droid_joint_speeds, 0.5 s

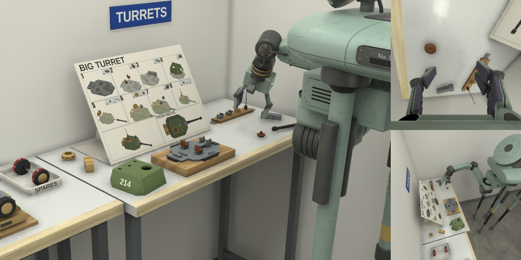R joints 88 99 -73 118 -93 87 -83, 675 -231 83, 36 -15 -92, 86 42 27, 84. Torso joints 592. Base. Camera -461 989 612, 71 -61 -34, -65 -76 2

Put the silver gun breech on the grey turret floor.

[-0.30, -0.02, -0.16, -1.12, 0.23, 0.27, -1.03, 0.28, -0.001, 0.000, 0.000, 0.000]
